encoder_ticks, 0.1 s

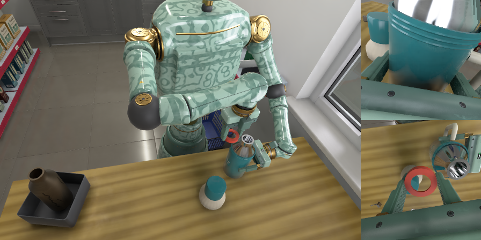R joints 93 19 -84 109 -130 118 -127, 385 -32 269, -1 -1 -100, 7 100 -2, 53. L joints 30 26 -45 75 144 -84 105, 397 37 89, -21 -96 -17, -98 21 0, 93. Torso joints 379. Base. Camera 716 -397 817, -61 30 -73, 39 92 5
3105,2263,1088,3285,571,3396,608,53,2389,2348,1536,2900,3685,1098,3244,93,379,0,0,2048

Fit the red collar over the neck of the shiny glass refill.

3109,2161,1078,3180,570,3378,615,43,2390,2349,1535,2902,3680,1101,3246,87,379,0,0,2048
